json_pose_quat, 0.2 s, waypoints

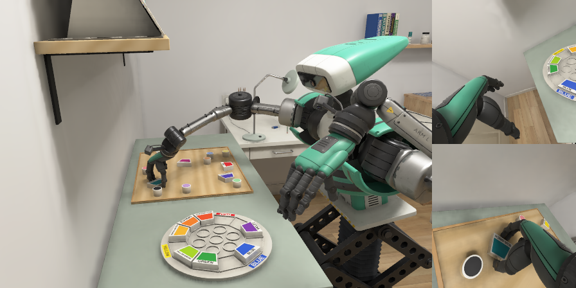R 654 -278 27, 1 0 -100, 61 -79 0, 55, tips 15 12 124, 24 82 126, 6 82 125, -10 40 66, -21 39 59. L 336 386 256, 0 0 -100, -96 -29 0, 96, tips 15 12 123, 21 -106 124, 4 -106 125, -13 -107 122, -28 -104 102. Base. Camera 585 939 570, -12 -94 -32, -99 14 -2
{"right": {"position": [0.654, -0.278, 0.027], "rotation": [0.000, -0.947, -0.320, -0.004], "gripper": 0.055, "thumb": [0.015, 0.012, 0.124], "index": [0.024, 0.082, 0.126], "middle": [0.006, 0.082, 0.125], "ring": [-0.010, 0.040, 0.066], "little": [-0.021, 0.039, 0.059]}, "left": {"position": [0.336, 0.386, 0.256], "rotation": [0.000, -0.803, 0.596, -0.001], "gripper": 0.096, "thumb": [0.015, 0.012, 0.123], "index": [0.021, -0.106, 0.124], "middle": [0.004, -0.106, 0.125], "ring": [-0.013, -0.107, 0.122], "little": [-0.028, -0.104, 0.102]}, "base": [0.000, 0.000, 0.000]}

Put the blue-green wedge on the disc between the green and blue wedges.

{"right": {"position": [0.654, -0.278, 0.026], "gripper": 0.053, "thumb": [0.015, 0.014, 0.124], "index": [0.024, 0.079, 0.126], "middle": [0.006, 0.080, 0.125], "ring": [-0.010, 0.040, 0.065], "little": [-0.022, 0.039, 0.058]}, "left": {"position": [0.336, 0.386, 0.255]}}
